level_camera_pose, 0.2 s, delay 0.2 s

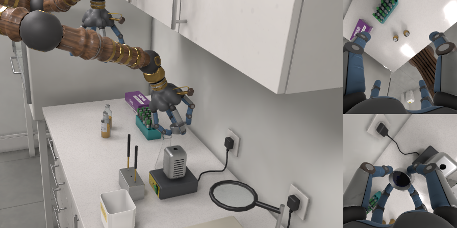R 69 702 1371, 42 90 10, -85 43 -31, 61, tips 0 -40 179, 41 0 179, 0 41 179, -40 0 178. L -276 523 1683, 0 100 0, 40 0 -92, 195, tips 0 110 179, 110 0 179, 0 -110 179, -110 0 179. Camera 904, 3 43 90, 100 -6 0
R517675593542590510415543469061t500500500i500500500m500500500r500500500 L431631671500600500540500408195t500500500i500500500m500500500r500500500

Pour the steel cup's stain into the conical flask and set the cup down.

R526678590546588509418546466047t500502499i495501498m500495498r504500499
